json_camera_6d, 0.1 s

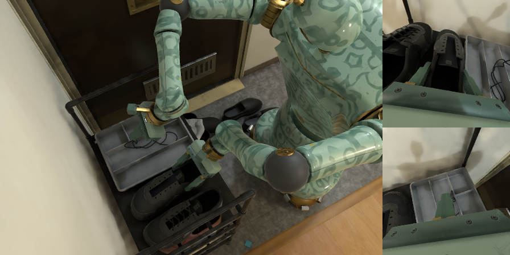R -181 26 1056, -61 47 64, -34 -88 32, 0. L -27 155 1050, -68 63 38, -49 -77 41, 72. Camera 1680, -2 -46 -89
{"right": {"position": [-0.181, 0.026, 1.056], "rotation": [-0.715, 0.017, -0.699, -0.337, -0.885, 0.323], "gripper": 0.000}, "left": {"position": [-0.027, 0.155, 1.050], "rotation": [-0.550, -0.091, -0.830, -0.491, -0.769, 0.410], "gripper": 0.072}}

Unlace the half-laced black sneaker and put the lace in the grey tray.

{"right": {"position": [-0.166, 0.038, 1.095], "rotation": [-0.750, 0.050, -0.660, -0.336, -0.888, 0.315], "gripper": 0.000}, "left": {"position": [-0.027, 0.161, 1.057], "rotation": [-0.560, -0.083, -0.824, -0.493, -0.767, 0.412], "gripper": 0.062}}
